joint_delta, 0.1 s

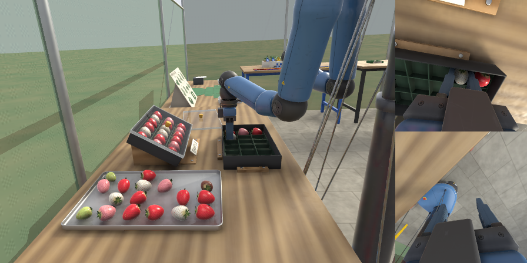R joints 36 -9 123 0 -114 -37, 308 -383 90, 0 0 -100, 1 -100 0, 71. L joints -30 7 96 0 -103 59, 424 19 34, 0 0 -100, 50 -87 0, 33. Torso joints 767. Base. Camera -52 935 421, 54 -77 -34, -83 -55 -5

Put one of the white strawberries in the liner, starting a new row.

L500500500500500500503 B500500500
